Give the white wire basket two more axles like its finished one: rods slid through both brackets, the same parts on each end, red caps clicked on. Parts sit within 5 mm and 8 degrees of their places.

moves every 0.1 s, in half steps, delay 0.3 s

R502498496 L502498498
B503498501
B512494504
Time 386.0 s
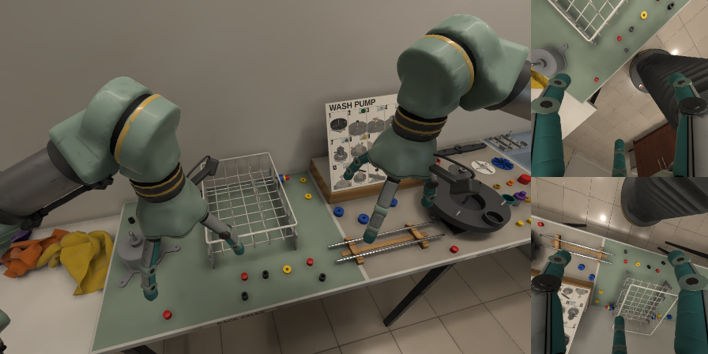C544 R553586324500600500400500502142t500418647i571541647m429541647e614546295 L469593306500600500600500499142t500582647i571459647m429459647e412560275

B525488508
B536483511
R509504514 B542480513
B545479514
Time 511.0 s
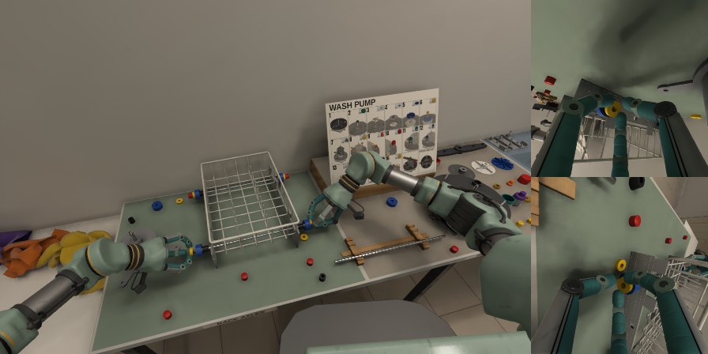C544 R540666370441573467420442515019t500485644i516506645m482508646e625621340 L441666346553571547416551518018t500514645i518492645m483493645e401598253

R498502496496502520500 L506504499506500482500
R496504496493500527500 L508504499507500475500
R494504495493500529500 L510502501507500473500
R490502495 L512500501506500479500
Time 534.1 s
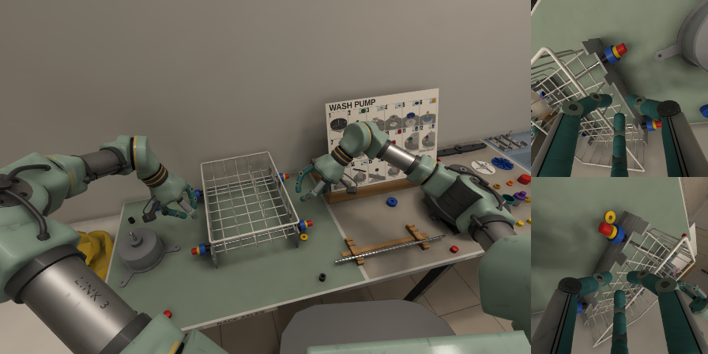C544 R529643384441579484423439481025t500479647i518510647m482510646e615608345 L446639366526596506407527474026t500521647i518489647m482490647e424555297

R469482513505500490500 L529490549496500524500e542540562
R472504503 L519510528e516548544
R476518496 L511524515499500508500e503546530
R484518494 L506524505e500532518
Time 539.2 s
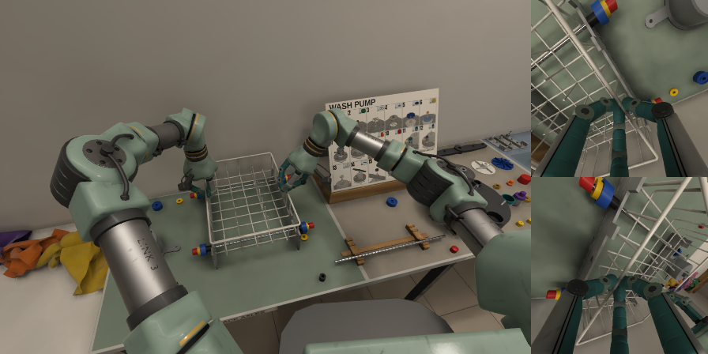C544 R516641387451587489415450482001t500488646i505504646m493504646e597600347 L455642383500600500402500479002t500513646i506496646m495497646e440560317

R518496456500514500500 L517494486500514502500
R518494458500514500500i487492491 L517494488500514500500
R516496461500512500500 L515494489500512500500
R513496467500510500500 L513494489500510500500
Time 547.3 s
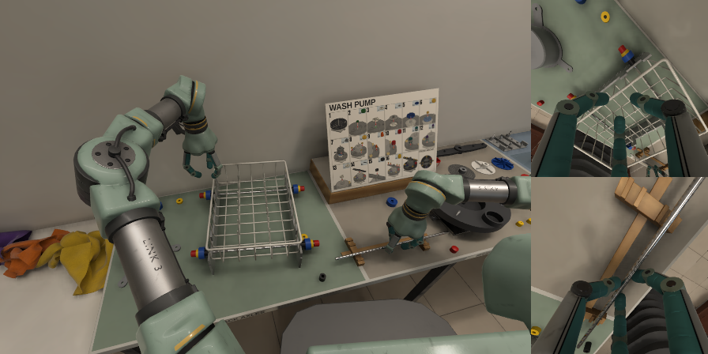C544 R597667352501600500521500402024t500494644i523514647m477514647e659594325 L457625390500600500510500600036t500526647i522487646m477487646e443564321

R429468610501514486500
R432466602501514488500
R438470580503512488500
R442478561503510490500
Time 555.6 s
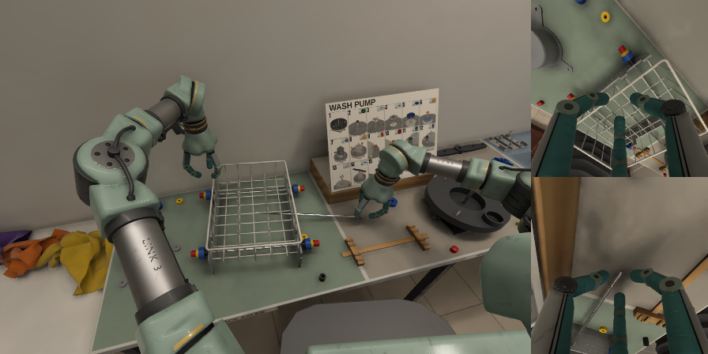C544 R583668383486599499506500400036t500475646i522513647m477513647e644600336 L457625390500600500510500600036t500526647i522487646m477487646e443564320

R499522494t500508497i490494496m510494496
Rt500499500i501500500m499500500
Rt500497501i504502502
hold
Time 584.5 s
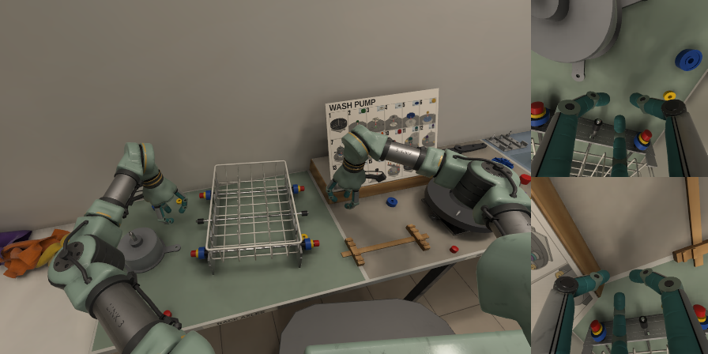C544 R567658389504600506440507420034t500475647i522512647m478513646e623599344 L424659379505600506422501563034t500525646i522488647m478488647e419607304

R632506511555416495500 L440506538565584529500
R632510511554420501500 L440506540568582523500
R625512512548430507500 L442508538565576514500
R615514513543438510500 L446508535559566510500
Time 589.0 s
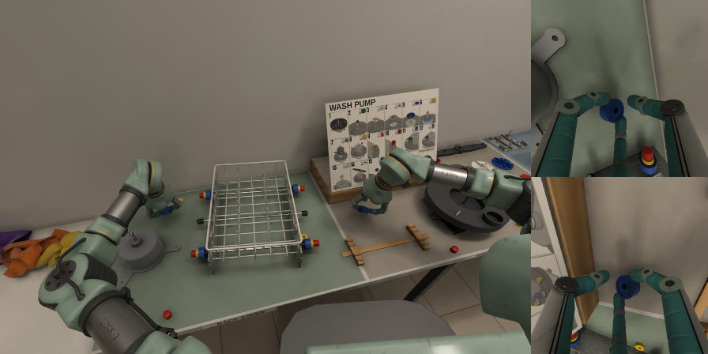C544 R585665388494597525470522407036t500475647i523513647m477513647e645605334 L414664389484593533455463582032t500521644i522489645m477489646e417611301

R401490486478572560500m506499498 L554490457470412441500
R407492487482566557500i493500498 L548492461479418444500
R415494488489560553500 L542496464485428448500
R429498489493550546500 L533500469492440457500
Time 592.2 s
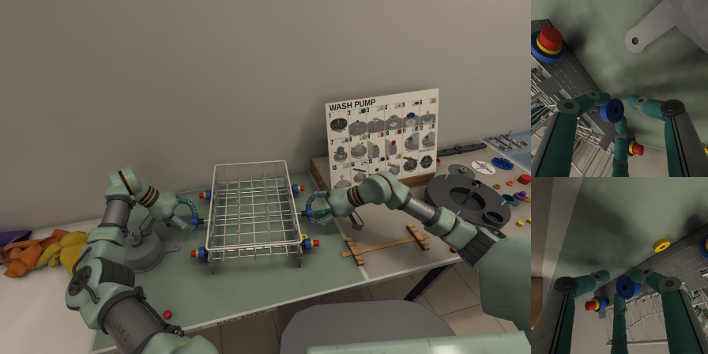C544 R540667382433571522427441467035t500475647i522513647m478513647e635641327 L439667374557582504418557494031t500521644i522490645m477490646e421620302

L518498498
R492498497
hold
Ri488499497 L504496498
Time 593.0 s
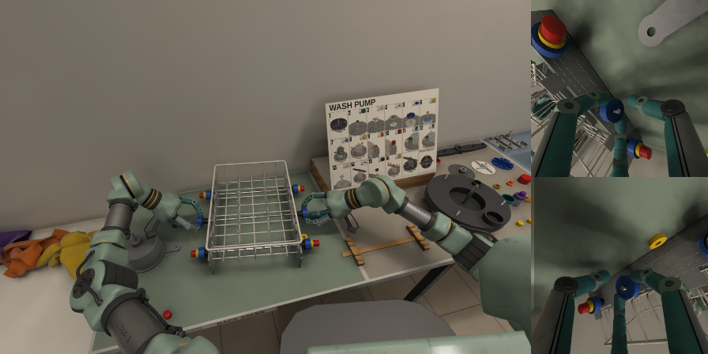C544 R537668381429567521431436467035t500475647i522513647m478513647e633644326 L443667374562578505422562495031t500521644i522490645m477490646e422623302

Rt500497500i491501497m509499497
Rt500492500i496503497m505502497 Lt500502501i496500499m504500499
R500496498i497504497m504503497 L504496496t500507502i501497501m499497501
R506494499i498503497m503503497 Lt500510502i505495501m495495501
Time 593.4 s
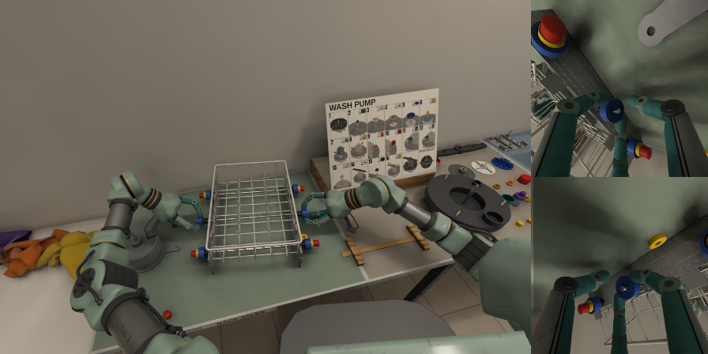C544 R536668381429567521431436467035t500475647i522512647m478513647e633644326 L443667374562578505422562495031t500521644i522490645m477490646e422622302

R514490497i498503498m502502498 Li506495501m495495501
R526484499500492496500i499502499m500501500 L492492497t500505500i505496500m496496500
R534478497497480490500m499500500 L482488496500502502500t500502500i502498500m498498500
R535472493496458478500i500500501m498500501 L476482498499508508500
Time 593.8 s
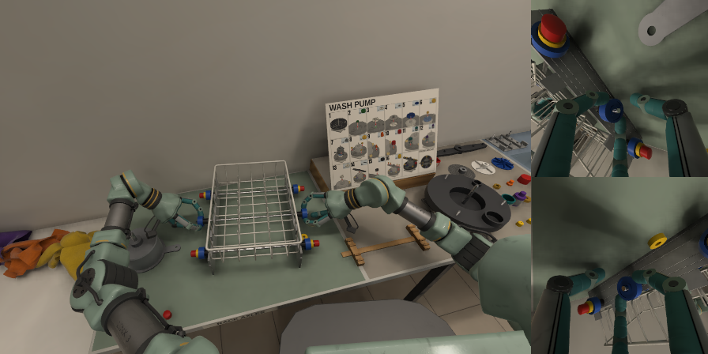C544 R536668381429567521430436467043t500468647i524516645m478516645e632644326 L443667374562578505422562495039t500528646i524487646m476487646e422623302

R533470491495438467500i503499502m496500502 L480480498496518518500
R525464486498420456500i504498502m496500502 L490478501497530530500
R521462486505408450500i504499501m497500501 L502476504498542540500
R519464486515400445500m498500500 L507474507501550548500
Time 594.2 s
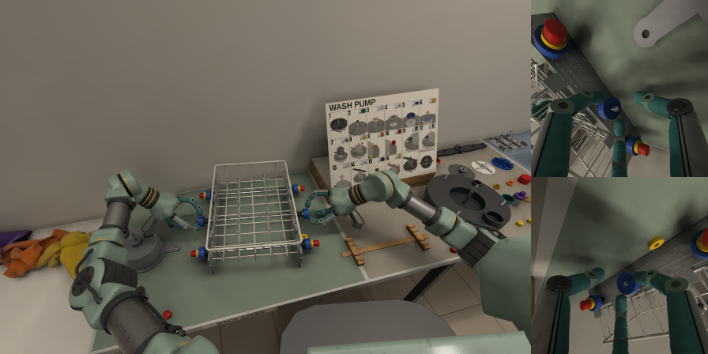C544 R541665381430570515431439462044t500467647i523518645m477516645e635639328 L441666374561579504421562495049t500532646i528484646m472484647e422621303

R517470488528396444500 L511474509505558555500
R517478490543396448500 L506478517510562557500
R517486494555396455500 L502484524518566560500
R516494498566398464500 L488492537527566557500
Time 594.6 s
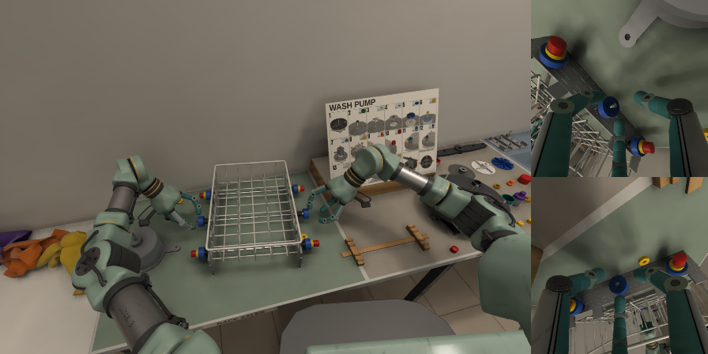C544 R544661379450586488442456431048t500467647i528516646m473516647e627619340 L439664375546589493412546511049t500532646i528484646m472484647e424614309

R516502502575398475500 L479498546533566554500e513496515
R516508504579400490500 L471502553539564550500
R516512506580400504500 L467506553544564547500
R512514501579398518500 L463504551548564543500
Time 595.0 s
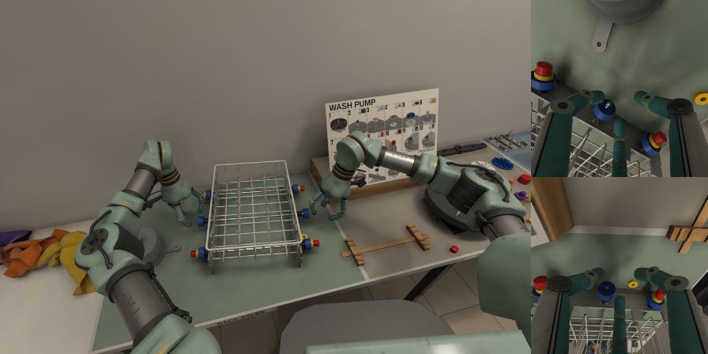C544 R547659378480598493482489402049t500467647i528517646m472516646e620603345 L438662378513599490412516544049t500532646i528484646m472484647e426607313

R507514495575396530500 L461504546552564539500
R499512486568396541500 L462502542557566536500
R492512477562396548500 L462500536559564532500
R487510473547406549500 L467498529556558528500
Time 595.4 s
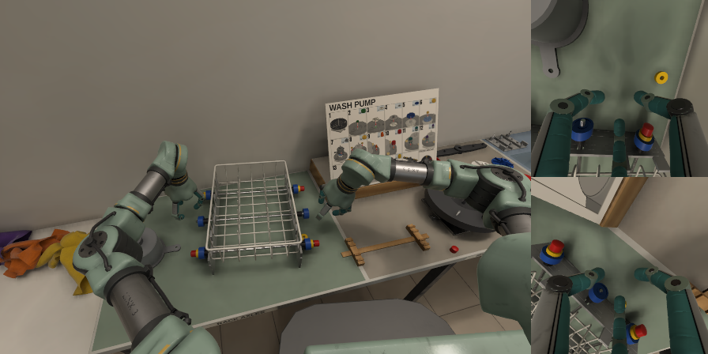C544 R549661380480596521529526408049t500467647i528517646m472516646e629602342 L433663386490599509429487569049t500532646i528484646m472484647e425609311

R481506468536420546500 L472498523548548521500
R479504470526430543500 L478498520543542514500
R475502469520436540500 L480498518539536510500
R469504467514438540500 L480500516537534508500
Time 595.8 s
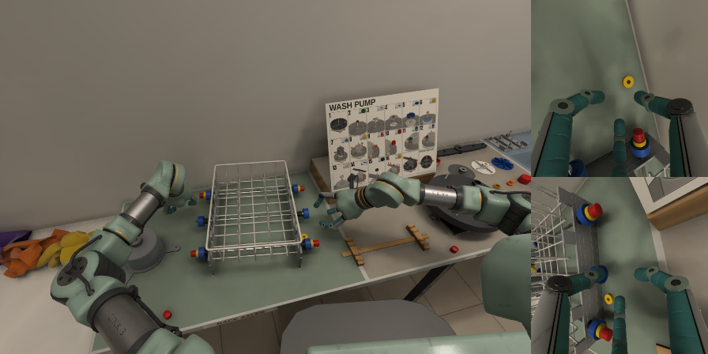C544 R547664378441575530562565457049t500467647i528517647m472516646e647614332 L426664395481587546465450579049t500532646i528484646m472484647e418615300

R466504462512438537500e465588485 L482500514533532507500
R464504458508440537500e451592489 L482504514532530505500
R462506458505444535500 L484508517530526503500
R467512467503458528500 L488514515522520502500
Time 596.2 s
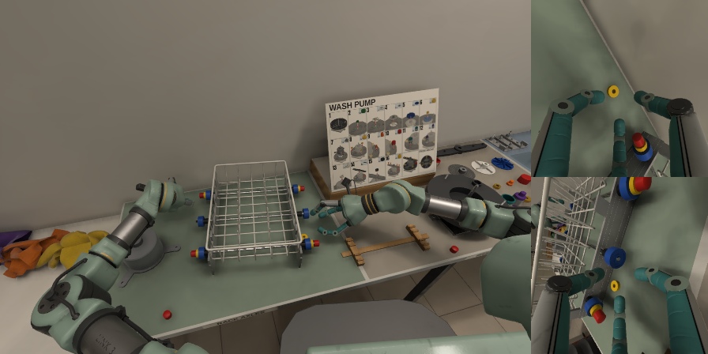C544 R543664373419558512556582487049t500467647i528517647m472516646e650622327 L422664399487573567485432572049t500532646i528484646m472484647e413619290

R470518475502470520500 L493520513514512501500
R479516484 L497516510508506501500
R489510491
hold
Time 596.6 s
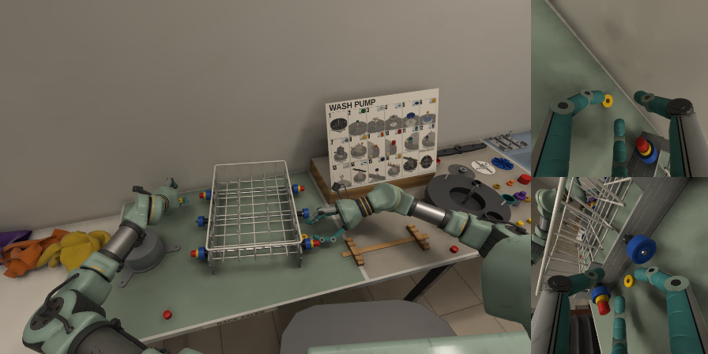C544 R537666366410542488542591504049t500467647i528517647m472516646e642635326 L420665402497562579497421561049t500532646i528484646m472484647e412622286

hold
hold
R496508496t500504500i497498500m502498500 L506508503t500497500i498502500m503502500
R490518495498500502500t500503499i497498499 L507518509t500498499i497502499m503502499
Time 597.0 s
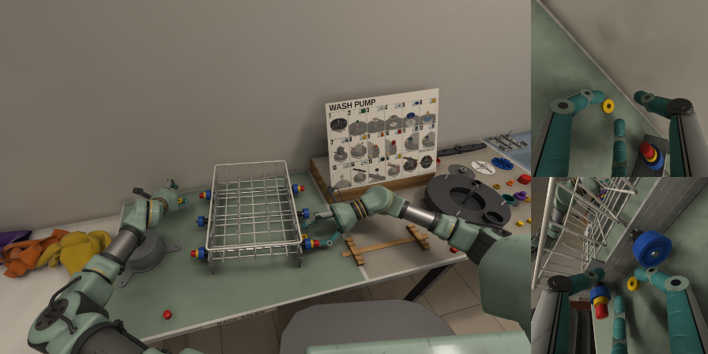C544 R534668364409538482537593508049t500467647i528517647m472516646e639638326 L419667404499559581499419559049t500532646i528484646m472484647e413624286

R487524493t500506498i493496498m507496498 L509524511t500495499i493504498m507504498
R487522493t500501500i499499500m501500500 L507524513t500499500i499500500m501500500
R490514495t500503500i497498499m504498499 Lt500497499i497502499m504502499
R494506495t500499501i501500501m499500501 Lt500500501i501500501m499500501
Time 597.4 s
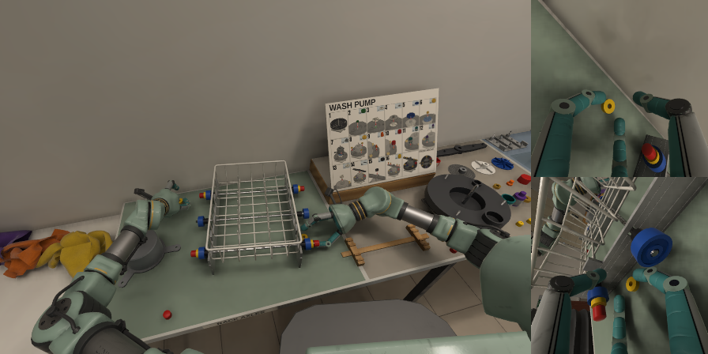C544 R533669364409538481537593507044t500470646i526515646m474515646e638639326 L420669404499559581499419559044t500530646i526485646m474485646e413625286

Rt500502500i497499500m503499500 Lt500499500i498501500m502501500
Rt500499500i501502501m499502501 Lt500496500i495503499m505503499
Rt500499500i502503501m498503501 Lt500499500i499500500m501501500
Ri502504502 Lt500501501i502499501m497499501
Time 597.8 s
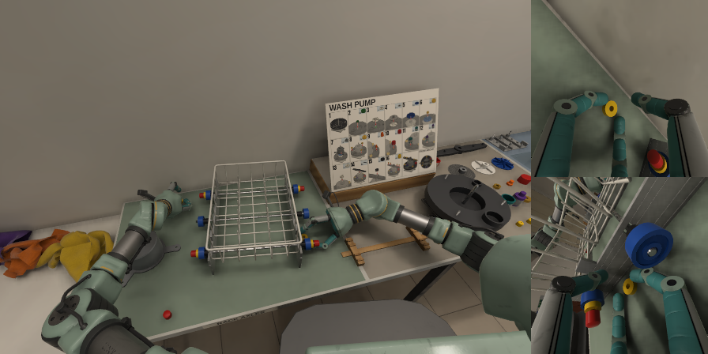C544 R531672364409537481536593507037t500473646i523512645m477512646e636641326 L420672406499559581499419559039t500528646i524487646m477487646e415627288

Rt500503500i498501501m502501501 Lt500498501i499500502m501501502
R502504498t500510501i496500501m503500501 L502500498t500496501i498501501m503501501
R502506498i495499500m504499500 L502502498t500495500i496502500m504502500
R502506498t500505500i495499500m505499500 Lt500494500i495503500m505503500
Ri498501500m503501500 Lt500498499i498501499m502501499
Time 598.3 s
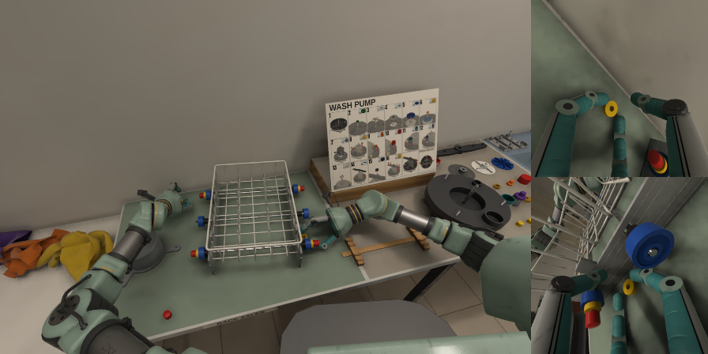C544 R531672363409537481536593507037t500472646i523512646m477512646e636641326 L420672406499559581499419559037t500527646i523487646m477487646e415627288

Rt500504498i494499498m505499498 Lt500495498i494503497m507503497
R502500496t500506498i492498497m507498497 Lt500495498i493503497m507504497
R510492499t500506498 Lm507503497
R520480500500502498500t500503499 L502494498
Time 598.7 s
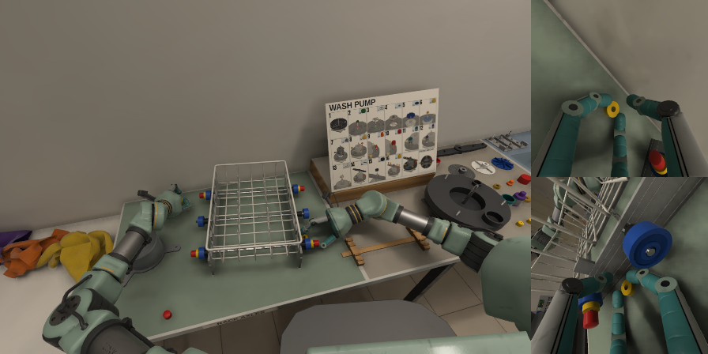C544 R531672364409537481536593507024t500481647i519508646m481509646e636641326 L420673406498559581499419559025t500520647i519490647m482490647e415627288

R539470508501510494500t500495502i501503502m501503502 L502484496
R553466515501520486500m498503503 L503472492500498500500
R554472521498534476500e564434500 L505466488496494500500
R548478523497544470500e563404512 L505466486494492499500
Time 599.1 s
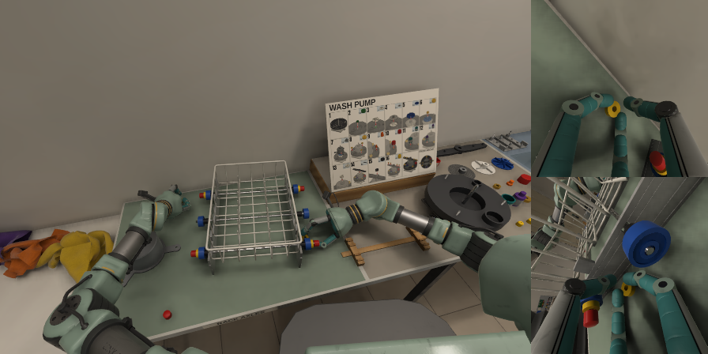C544 R532672364409537481537593507013t500487645i513506644m486506644e637641326 L420673406499559581499419559019t500515645i518492646m483492646e415627288

R542482524495552465500e554382521 L507470487490488499500
R534484519495554467500e538382524 L507476487488486499500
R527486515493552471500 L510482485484482498500
R519486508492550475500 L510486485482480498500
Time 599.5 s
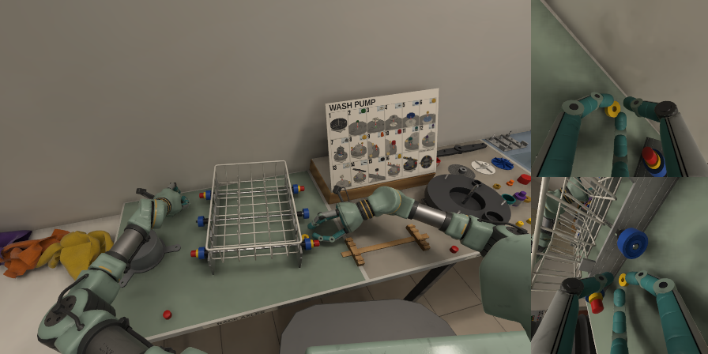C544 R540668367412547494547588500021t500481647i516509647m484509647e646632326 L420669405497560580497420560019t500515645i518492646m484493645e414625288

R516486506490548477500 L512488483482478498500
R511486507490550477500 L512488485482478498500
R511486507487562471500 L516488479475468493500
R511482511481578466500 L519488474463456490500
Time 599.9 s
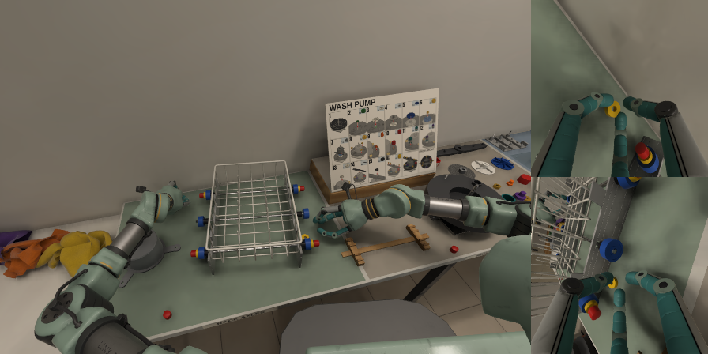C544 R545667371423562516559579483022t500481647i516509647m484509647e651615329 L421667403491566575491425565019t500515645i518492646m484493645e414623289

R511478515476598461500 L523488466453444483500
R508474519470612461500e383438567 L526486458446434477500e540446582
R508474517462622462500 L527486454445428468500e544434587
R507474515453628465500 L527484452445424462500e546430583
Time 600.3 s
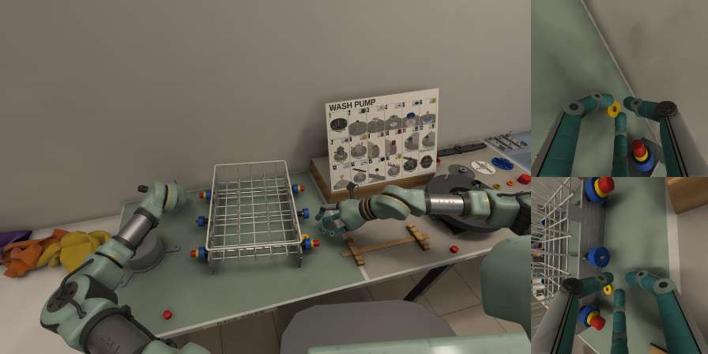C544 R547666372440574531562567460022t500481647i516509647m484509647e648610332 L422666400482575564479434572019t500515645i518492646m484493645e416621294

R505474515448630475500 L525482450448424457500
R503476512443632484500 L527482450452424453500
R501478512444632496500 L527484450459424448500
R499482512447632507500 L527486450464424442500
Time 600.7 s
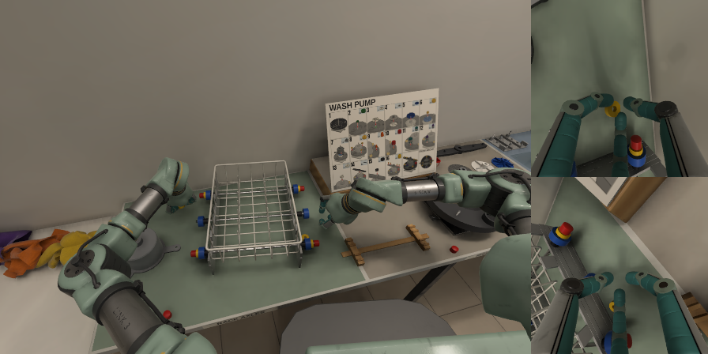C544 R549663376480590540535545418022t500481647i516509647m484509647e630601342 L426665393477592532444461573019t500515645i518492646m484493645e421612306

R495488514452632515500 L525486450470426441500
R489492513459632524500 L523488450478428442500
R484498515469630529500 L521490452483434444500
R481502512479624530500 L516494457491442451500
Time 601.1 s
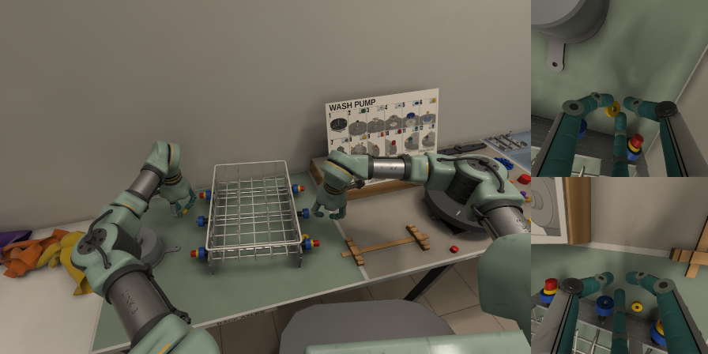C544 R550661378505599515471516406022t500481647i516509647m484509647e614597346 L430663385497600503412496548019t500515645i518492646m484493645e426607312

R481506510487612529500 L516496463494452457500
R483510508493594525500 L513502471497462466500
R485514507498572520500 L512508477498472476500
R489522505501548514500 L512516485500482484500
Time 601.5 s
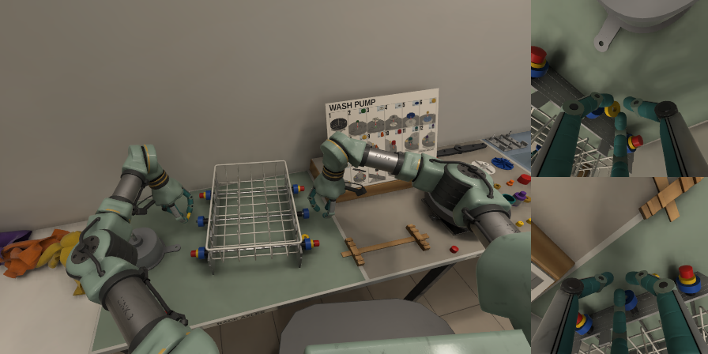C544 R547660379497600496421495439022t500481647i516509647m484509647e611603346 L433662379524597496404525516019t500515645i518492646m484493645e423609309

R492524501499528508500 L509518491
hold
L504506496
hold
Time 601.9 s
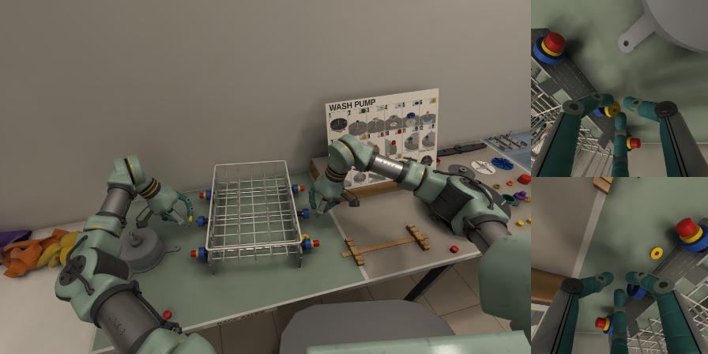C544 R544662381482598497403482485022t500481647i516509647m484509647e614612344 L436663374542591501409542496019t500515645i518492646m484493645e419614303

hold
hold
R494500497
R484502496
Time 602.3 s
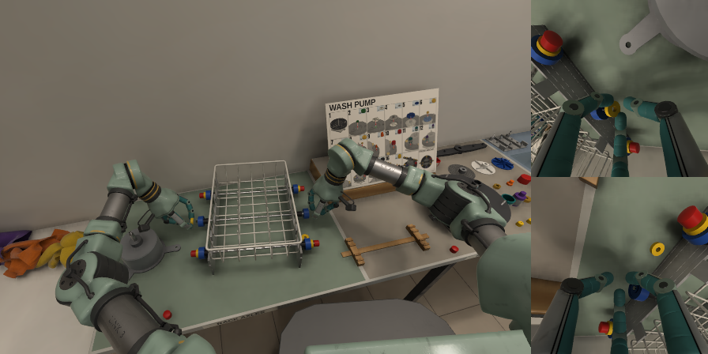C544 R543665381479598498402479494022t500481647i516509647m484509647e614615344 L436665374544590503410544493019t500515645i518492646m484493645e419616302

R480502496
R480500496
R484498496
R488498497
R492496497
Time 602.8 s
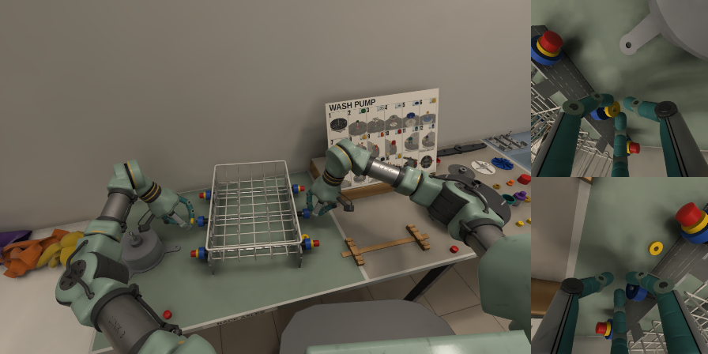C544 R541665381479598498402479493022t500481647i516509647m484509647e612615344 L436666374544590503410544494019t500515645i518492646m484493645e419616302

hold
hold
hold
hold
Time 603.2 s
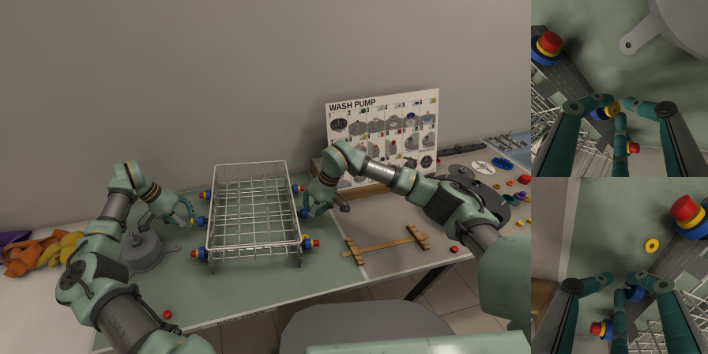C544 R539666381479598498402479493022t500481647i516509647m484509647e610615344 L436666374544590503410544494019t500515645i518492646m484493645e419616302

R518494498502498498500t500496500i503502500m497502500
R530490499503492494500t500491500i508505500m492505500
R536480500503476486500
R530470499507458475500
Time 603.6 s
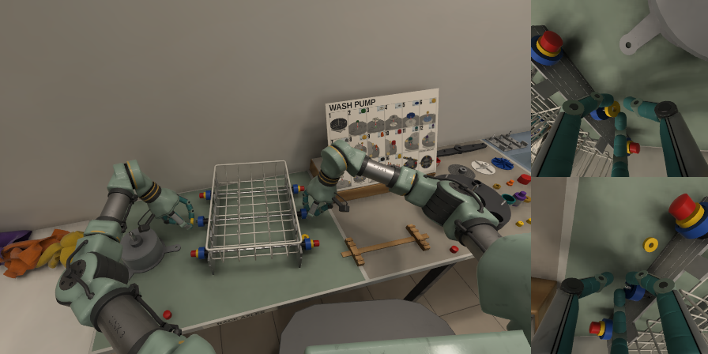C544 R538665381479598498402479493022t500481647i516509647m484509647e610615344 L436666374544590503410544494019t500515645i518492646m484493645e419616302

R520458498514436463500t500498500
R513450495521418452500
R507448493529402449500
R505452488535392451500e467418505
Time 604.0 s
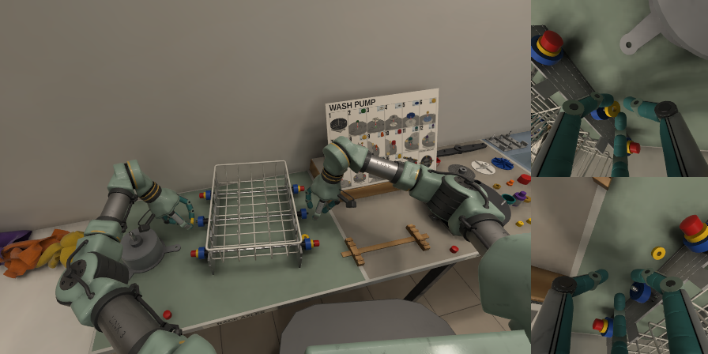C544 R543663381488599498403488480039t500473647i524514647m476514647e611611345 L437665374544590503410544494019t500515645i518492646m484493645e419616302

R507464487538384460500e492438501
R508476485540378466500
R506488482539374474500
R504498478536372481500
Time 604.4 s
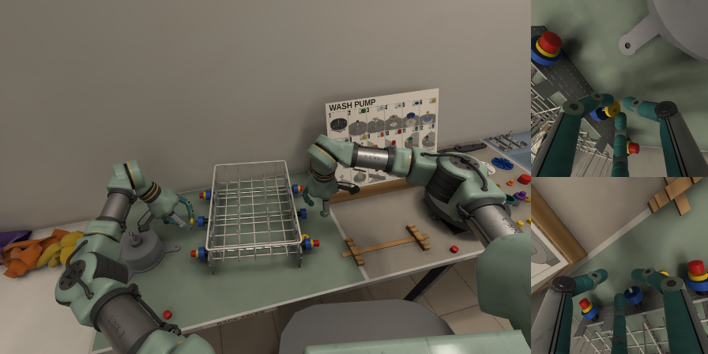C544 R544656381509599511421514440040t500472647i524514647m476514647e605596347 L436666374544590502410544493019t500515645i518492646m484493645e419616302

R502504478533372487500
R502512476531370493500
R502516476530368499500
R504522476528368503500 L502496498
